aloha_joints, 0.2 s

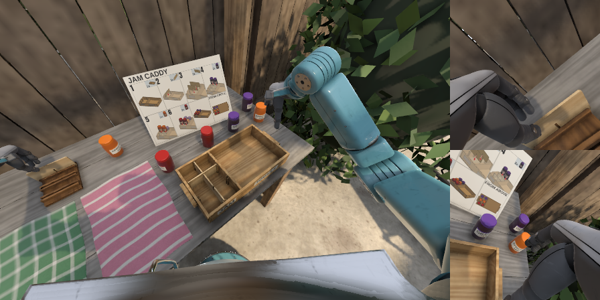R joints 51 29 -33 108 30 -99 37, 544 -200 1033, 0 0 -100, 100 0 0, 96, tips 15 -12 123, 21 106 124, 4 106 125. L joints 22 50 11 63 43 -53 6, 492 657 892, 11 -3 -99, -84 -53 -8, 18, tips 15 -30 125, 21 -63 126, 4 -63 125. Torso joints 348. Base. Camera 128 -6 1395, 60 -5 -80, -8 -100 0
[0.380, 0.874, 0.188, 1.099, 0.754, -0.930, 0.110, 0.18, 0.015, -0.030, 0.125, 0.021, -0.063, 0.126, 0.004, -0.063, 0.125, 0.898, 0.508, -0.571, 1.891, 0.517, -1.721, 0.653, 1.00, 0.015, -0.012, 0.123, 0.021, 0.106, 0.124, 0.004, 0.106, 0.125, 0.348, 0.000, 0.000, 0.000]

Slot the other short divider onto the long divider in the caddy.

[0.406, 0.844, 0.167, 1.010, 0.755, -0.857, 0.059, 0.18, 0.016, -0.030, 0.125, 0.021, -0.063, 0.125, 0.004, -0.063, 0.125, 0.898, 0.508, -0.571, 1.891, 0.517, -1.721, 0.653, 1.00, 0.015, -0.012, 0.123, 0.021, 0.106, 0.124, 0.004, 0.106, 0.125, 0.347, 0.000, 0.000, 0.000]
